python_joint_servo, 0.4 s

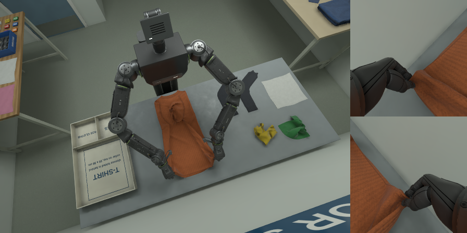R joints 70 33 -99 71 38 -30 58, 662 -160 72, 15 4 -99, 96 23 16, 0, tips 12 28 105, 18 40 105, 4 42 106, -10 39 102, -24 40 92. L joints 71 33 -101 76 29 -38 72, 652 153 73, 16 -2 -99, -98 13 -16, 0, tips 12 -31 105, 18 -43 106, 3 -44 106, -11 -38 102, -24 -40 92. Torso joints 792. Base. Camera 700 -72 1187, -35 5 -93, 30 95 -7
right.servo_j([1.222, 0.583, -1.725, 1.242, 0.660, -0.522, 1.011])
right.gripper.move(0.000)
right.move_thumb(0.012, 0.028, 0.105)
right.move_index(0.018, 0.040, 0.105)
right.move_middle(0.004, 0.042, 0.106)
right.move_ring(-0.010, 0.039, 0.102)
right.move_little(-0.024, 0.040, 0.092)
left.servo_j([1.234, 0.578, -1.756, 1.326, 0.511, -0.657, 1.258])
left.gripper.move(0.000)
left.move_thumb(0.012, -0.031, 0.105)
left.move_index(0.018, -0.043, 0.106)
left.move_middle(0.003, -0.044, 0.106)
left.move_ring(-0.011, -0.038, 0.102)
left.move_little(-0.024, -0.040, 0.092)
torso.move(0.792)
base.move(0.000, 0.000, 0.000)

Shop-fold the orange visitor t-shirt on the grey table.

right.servo_j([1.219, 0.533, -1.750, 1.185, 0.674, -0.372, 0.912])
right.move_thumb(0.020, 0.072, 0.076)
right.move_index(0.014, 0.016, 0.090)
right.move_middle(0.004, 0.029, 0.098)
right.move_ring(-0.010, 0.038, 0.102)
right.move_little(-0.023, 0.040, 0.092)
left.servo_j([1.253, 0.516, -1.818, 1.217, 0.543, -0.410, 1.127])
left.move_thumb(0.019, -0.075, 0.075)
left.move_index(0.015, -0.019, 0.092)
left.move_middle(0.004, -0.030, 0.098)
left.move_little(-0.023, -0.040, 0.092)
